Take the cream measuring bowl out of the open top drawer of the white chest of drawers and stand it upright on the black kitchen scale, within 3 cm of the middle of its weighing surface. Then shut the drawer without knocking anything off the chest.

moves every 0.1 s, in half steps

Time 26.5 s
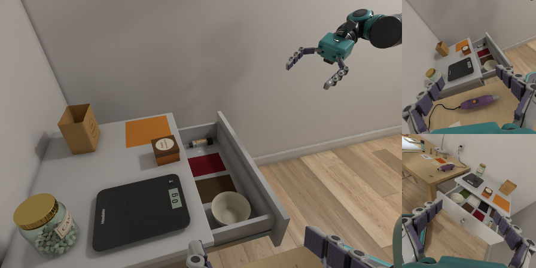C538 R572572406427542447436485575116e655483370 L510557278472549583596520521116e611481267

R502498500 L502496500
R493504493
R480516485500500498500
R456534472499498492500 L502498500
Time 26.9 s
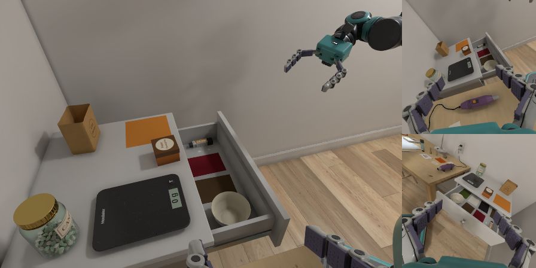C538 R570574405427543446436485575116e654483370 L510557278472549583596520521116e611481267

R434550459498496488500
R419564451500494484500
R414568445500494482500
R412570445499494480500
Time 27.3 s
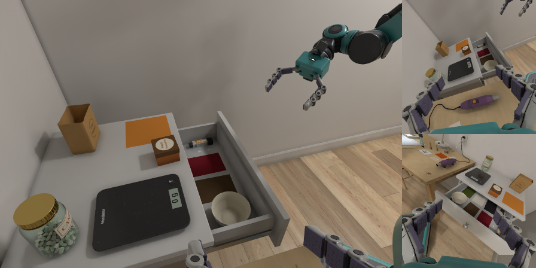C538 R555586396434549443432493573116e645486376 L510558278472549583596520521116e611481267

R412572445499494480460
R410572446499494478460
R410574446499494476460
R410574446499494476460
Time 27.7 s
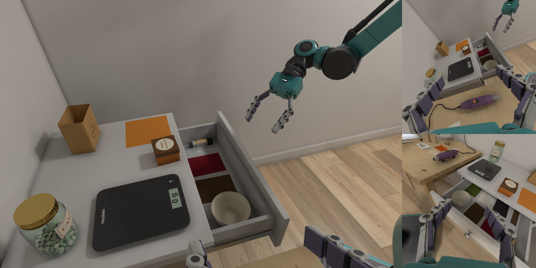C538 R538600386444557440429504570076e630493380 L510558278472549583596520521116e611481267

R412574447499494478460
R414576447499494478466
R416578447499494478500
R418580447499494480500
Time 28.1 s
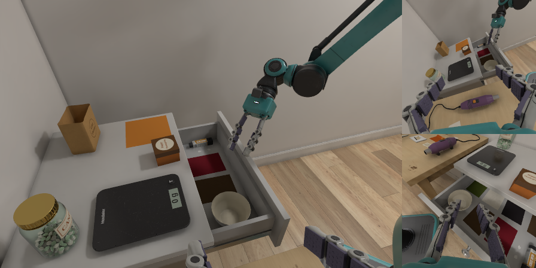C538 R522615376455564437427515567042e614504380 L510558278472549583596520521116e611481267

R422582446500494482500
R430582447500496484500
R443580451500498488500
R460566461
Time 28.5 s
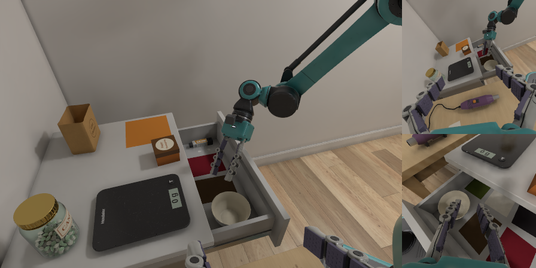C538 R509630366463567436427522565042e599517379 L509558278472549583596520521116e611481267

R478550473500500498500
R492528485
R499512492
hold
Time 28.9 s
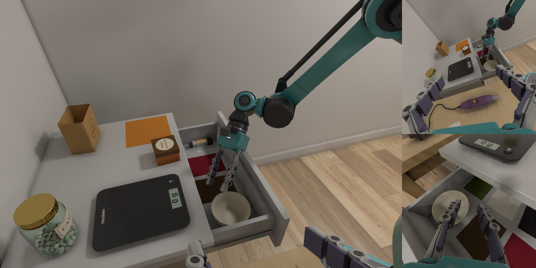C538 R507636363464567436427522565042e595523378 L510558278472549583596520521116e611481267

hold
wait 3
R502494502
R502492502
hold
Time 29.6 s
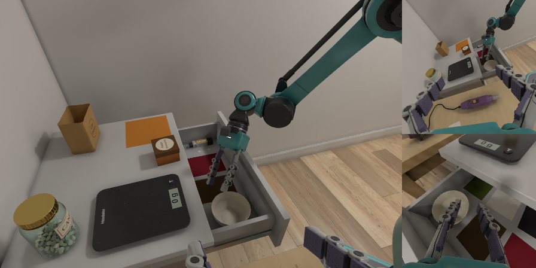C538 R507635363464568436427522565042e595523378 L510558278472549583596520521116e611481267

hold
R502496502
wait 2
R501508496
R501522490
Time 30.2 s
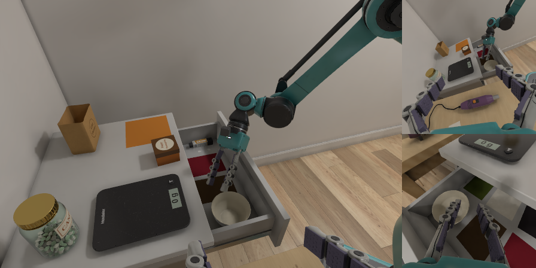C538 R507636363463567436427522565042e595523378 L510558278472549583596520521116e611481267

R497540480
R497550476500498498500
R497552476
R497544478
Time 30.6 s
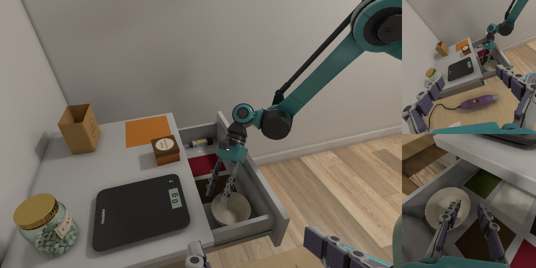C538 R506646359465568435427523564042e591529377 L509558278472549583596520521116e611481267

R498530484
R499516492
R502508498
hold
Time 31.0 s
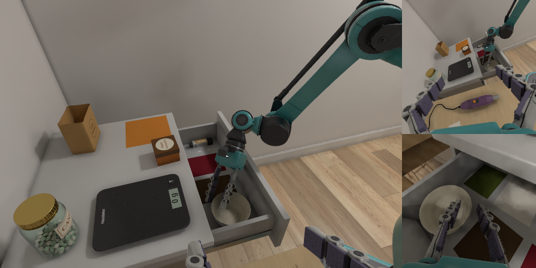C538 R506649357465568435427523564042e589533377 L510558278472549583596520521116e611481267

R502498500
R502496500500500500460
R502496500500500500460
R502496500500500502460
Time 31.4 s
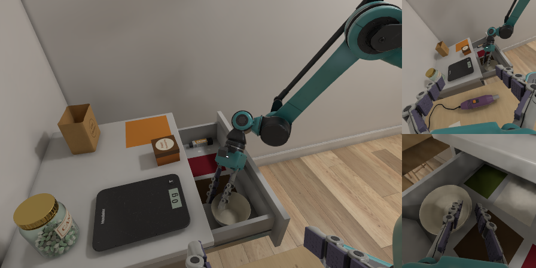C538 R506649357465568435427523564022e589533377 L510558278472549583596520521116e611481267

R500496500500500502467
hold
hold
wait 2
R502482500
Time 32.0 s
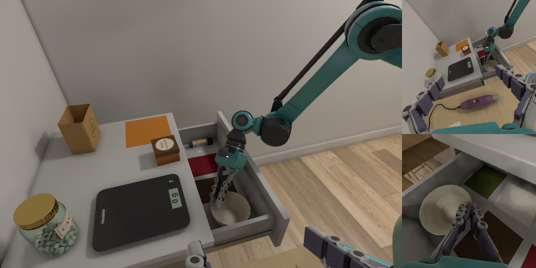C538 R506649357464568436427523564006e589533377 L510558278472549583596520521116e611481267

R502462500
R502432500
R500408498
R492390497500502500500
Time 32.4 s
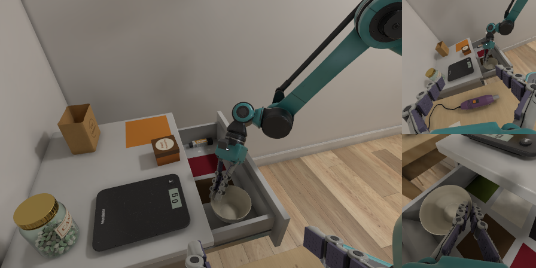C538 R505639357464568436427522564006e592525375 L510558278472549583596520521116e611481267

R485382496
R473382494500510500500
R461386493498520500500
R440398490498530502500
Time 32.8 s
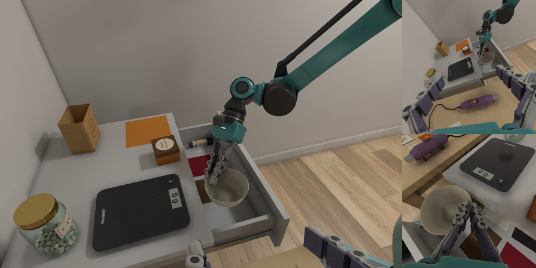C538 R501619356462569438431523568006e600512371 L510558278472548583596520521116e611481267

R424410488498536502500
R407430482498540502500
R398448480500544502500
R392468476500546502500
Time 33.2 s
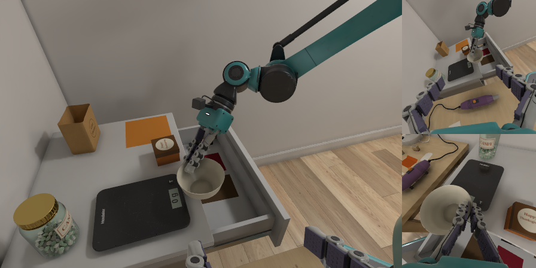C538 R485605353448569449448523583006e603508365 L510558278472549583596520521116e611481267

R390482475500546502500
R387496473500544502500
R387506473501540504500
R400512475501534504500
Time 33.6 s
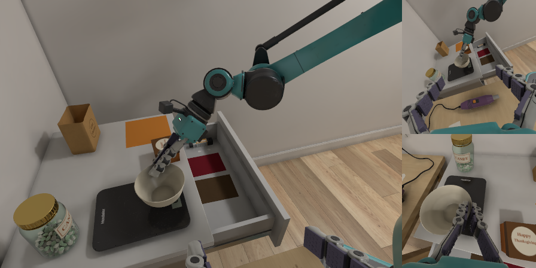C538 R464604348437569465472522593006e597513359 L510558278472549583596520521116e611481267

R416516479499528504500
R441518484498518502500
R462518489500512502500
R481510495
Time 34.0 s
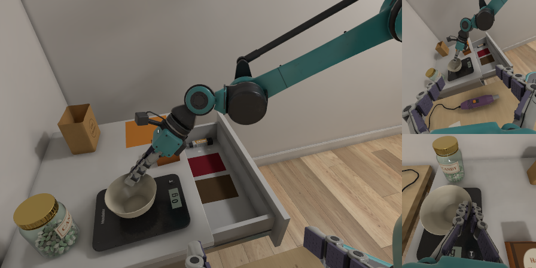C538 R452608345432568473485522596006e591521355 L510558278472549583596520521116e611481267

hold
hold
hold
R502500502
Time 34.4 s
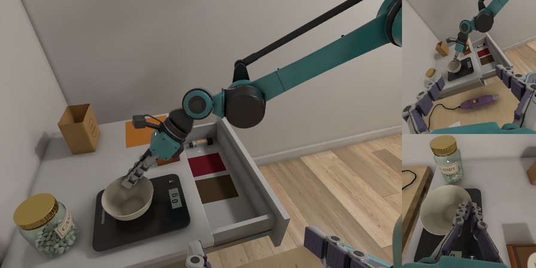C538 R451609345431568474485522596006e590522355 L510558278472549583596520521116e611481267

R502504502
R502506502
R502506502
R502506500
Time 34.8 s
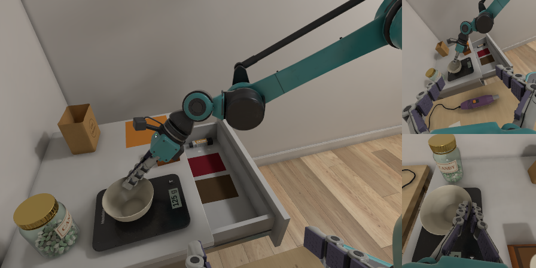C538 R451610345431568474486522596006e589523355 L510558278472549583596520521116e611481267

R502496500
hold
hold
R502494502
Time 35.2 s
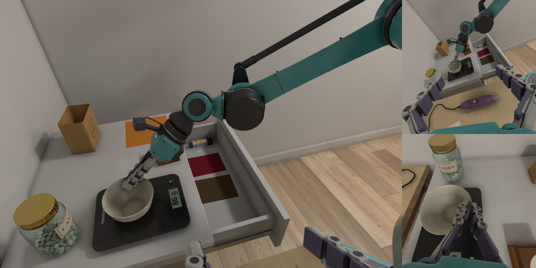C538 R451610344431568474486522596006e589523355 L509558278472549583596520521116e611481267

hold
hold
R502496500500500500526
hold
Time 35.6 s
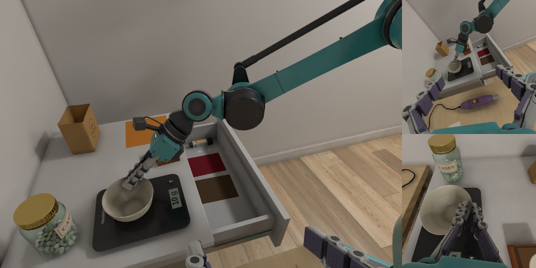C538 R450610345431568474486522597014e589523355 L510558278472549583596520521116e611481267

R502494500
hold
hold
hold
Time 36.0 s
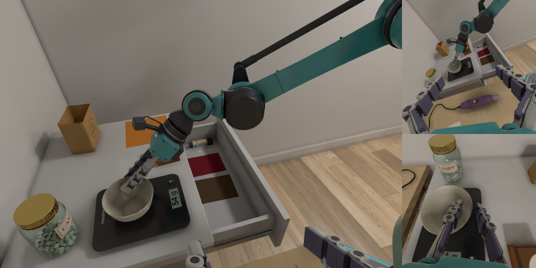C538 R450610345431568474486522597032e589523355 L510558278472549583596520521116e611481267

R513480508
R525460519
R547440536
R566432552
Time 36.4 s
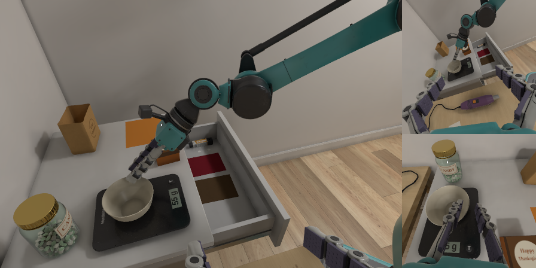C538 R456603349431568475486522597032e593517356 L509558278472548583596520521116e611481267

R584440567
R593452576500498502500
R598470582503496504500
R598482583505494505468
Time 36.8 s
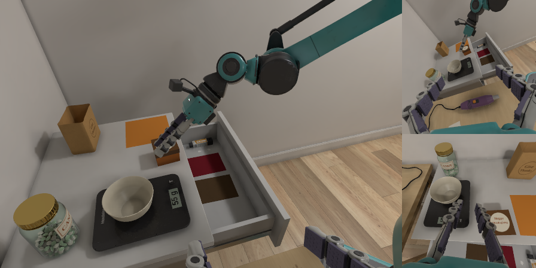C538 R472595363430567474484521597032e605504360 L510558278472548583596520521116e611481267

R598494585507494505500
R598502585507494505500
R598512585507494505500
R598520585507492505500
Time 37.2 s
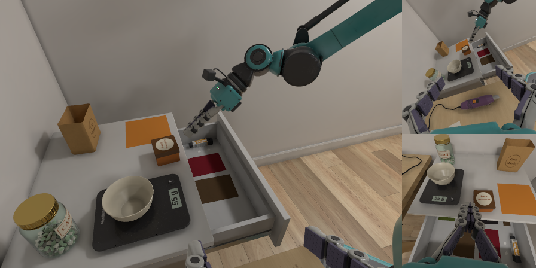C538 R490596378429565474480516597000e614498366 L510558278472548583596520521116e611481267

R596526586507492505500
R595530586507492505500
R594536584507492505500
R592542584507494505500
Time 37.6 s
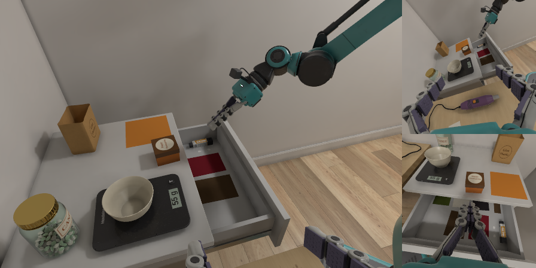C538 R507602393427563473474511596000e619497373 L510558278472548583596520521116e611481267

R590548583507494505500
R588552583507492505500
R585558579507492505500
R584564579507494505500
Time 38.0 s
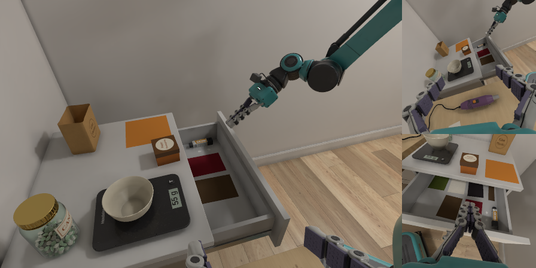C538 R523612408426561473470506595000e620500384 L510558278472549583596520521116e611481267

R579570576507494505500
R575578573506494503500
R566588568506494503500
R555594561
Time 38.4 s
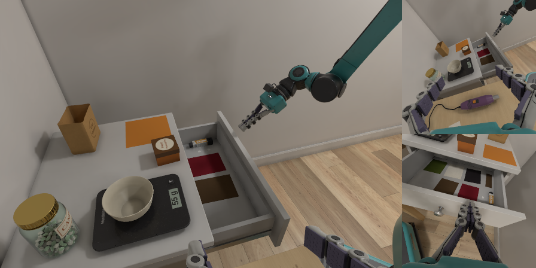C538 R535627421425560473467501594000e619510398 L510557278472549583596520521116e611481267

R529596549504496501500
R504590532502498500500
R484564512
R474536500
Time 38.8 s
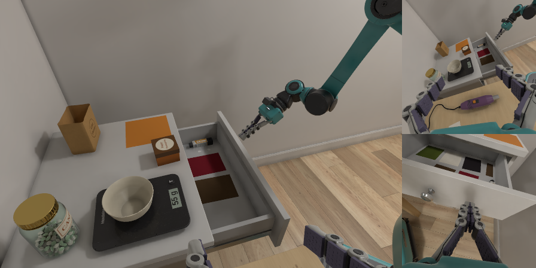C538 R536642426425559472466500594000e615524408 L510558278472549583596520521116e611481267

R481512495
hold
hold
R500496500
hold
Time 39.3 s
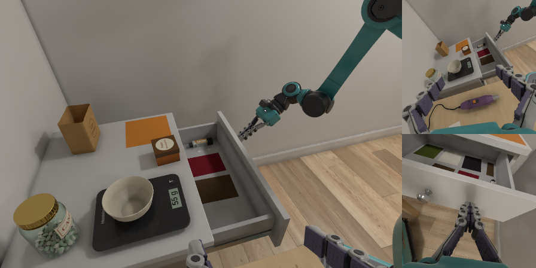C538 R534643426425560472466500594000e614526408 L510557278472549583596520521116e611481267

hold
hold
hold
R502498498
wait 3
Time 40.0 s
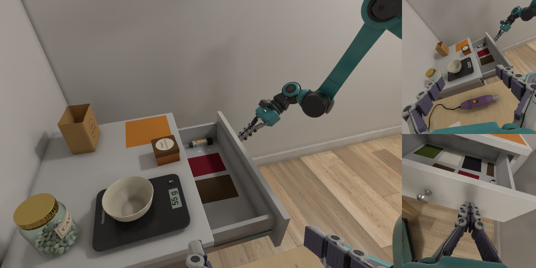C538 R534644426425560472466500594000e613526407 L510558278472549583596520521116e611481267

R492496497
R481496495
R464496491
R448496487
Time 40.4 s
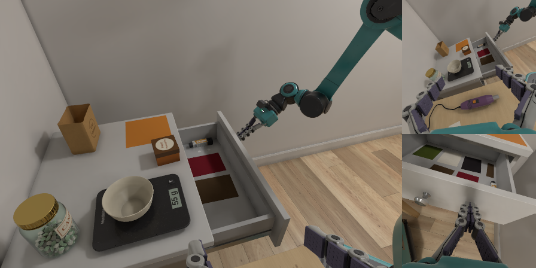C538 R531643425425560472466500594000e612526406 L510557278472549583596520521116e611481267

R429496481
R410496476
R397496474
R395496472
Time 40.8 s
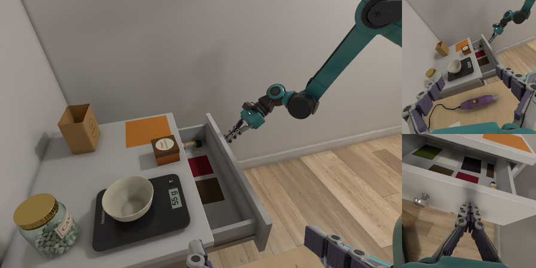C538 R516643421425560472466501594000e606529402 L510557278472549583596520521116e611481267

R395496472
R395496472
R399496473
R404496475
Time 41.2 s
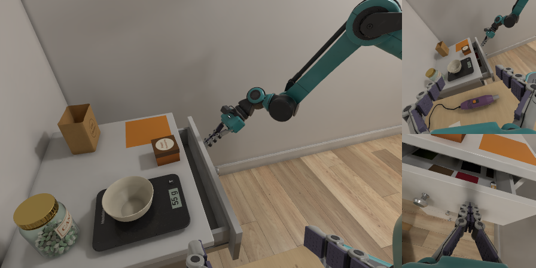C538 R497643416425560472466501594000e598533396 L510558278472549583596520521116e611481267

R416496477
R427496480
R441496484
R452496486
